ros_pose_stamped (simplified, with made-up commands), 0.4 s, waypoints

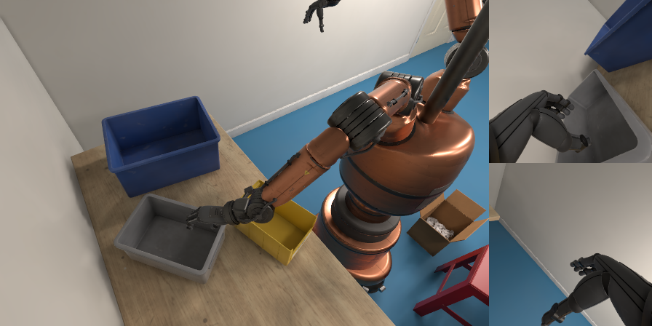R 538 27 1253, 0 0 -100, 100 0 0, 81, tips 13 -10 103, 18 89 104, 3 90 105, -11 90 102. L 102 788 1016, 21 30 -93, -55 -75 -37, 50, tips 13 -8 105, 17 -71 105, 3 -71 105, -10 -71 102. Camera -309 905 1759, 55 -35 -75, -54 -84 0
right_pose: {position: {x: 0.5381, y: 0.0268, z: 1.2533}, orientation: {x: -0.707, y: -0.708, z: 0.000, w: 0.000}}
right_gripper: {position: 0.0806}
right_thumb: {thumb_x: 0.0125, thumb_y: -0.0103, thumb_z: 0.1033}
right_index: {index_x: 0.0178, index_y: 0.0890, index_z: 0.1043}
right_middle: {middle_x: 0.0033, middle_y: 0.0896, middle_z: 0.1053}
right_ring: {ring_x: -0.0106, ring_y: 0.0899, ring_z: 0.1022}
left_pose: {position: {x: 0.1025, y: 0.7877, z: 1.0158}, orientation: {x: -0.934, y: 0.304, z: -0.056, w: 0.178}}
left_gripper: {position: 0.0499}
left_thumb: {thumb_x: 0.0125, thumb_y: -0.0082, thumb_z: 0.1045}
left_index: {index_x: 0.0175, index_y: -0.0707, index_z: 0.1052}
left_middle: {middle_x: 0.0032, middle_y: -0.0707, middle_z: 0.1050}
left_ring: {ring_x: -0.0100, ring_y: -0.0713, ring_z: 0.1019}

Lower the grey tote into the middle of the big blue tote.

right_pose: {position: {x: 0.5387, y: 0.0268, z: 1.2529}, orientation: {x: -0.707, y: -0.707, z: 0.000, w: 0.000}}
left_pose: {position: {x: 0.0456, y: 0.7807, z: 1.0137}, orientation: {x: -0.857, y: 0.478, z: -0.090, w: 0.167}}
left_gripper: {position: 0.0503}
left_thumb: {thumb_x: 0.0124, thumb_y: -0.0083, thumb_z: 0.1045}
left_index: {index_x: 0.0175, index_y: -0.0709, index_z: 0.1054}
left_middle: {middle_x: 0.0026, middle_y: -0.0703, middle_z: 0.1049}
left_ring: {ring_x: -0.0100, ring_y: -0.0714, ring_z: 0.1019}
